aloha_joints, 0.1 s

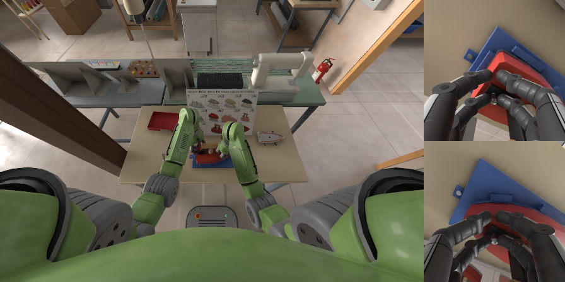R joints -18 -9 25 96 132 134 25, 441 -72 91, 9 6 -99, -55 83 0, 2, tips 18 -9 146, 18 9 147, -18 12 147, -18 -12 147. L joints -14 -10 55 56 136 133 -91, 467 82 90, -10 -6 -99, 55 -83 0, 3, tips 18 9 146, 18 -10 146, -18 -12 147, -18 12 147. Torso joints 840. Base. Head 0 60. Camera 99 0 820, 50 0 -87, 0 -100 0
[-0.238, -0.177, 0.966, 0.972, 2.369, 2.326, -1.585, 0.03, 0.018, 0.009, 0.146, 0.018, -0.010, 0.146, -0.018, -0.012, 0.147, -0.018, 0.012, 0.147, -0.320, -0.153, 0.442, 1.670, 2.299, 2.343, 0.445, 0.02, 0.018, -0.009, 0.146, 0.018, 0.009, 0.147, -0.018, 0.012, 0.147, -0.018, -0.012, 0.147, 0.840, 0.000, 0.000, 0.000, 0.001, 1.049]

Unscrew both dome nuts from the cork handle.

[-0.239, -0.178, 0.966, 0.973, 2.369, 2.325, -1.586, 0.00, 0.018, 0.005, 0.146, 0.018, -0.006, 0.146, -0.018, -0.014, 0.146, -0.018, 0.011, 0.146, -0.319, -0.150, 0.441, 1.665, 2.300, 2.341, 0.447, 0.00, 0.018, -0.005, 0.146, 0.018, 0.004, 0.147, -0.018, 0.010, 0.146, -0.018, -0.012, 0.146, 0.840, 0.000, 0.000, 0.000, 0.001, 1.047]
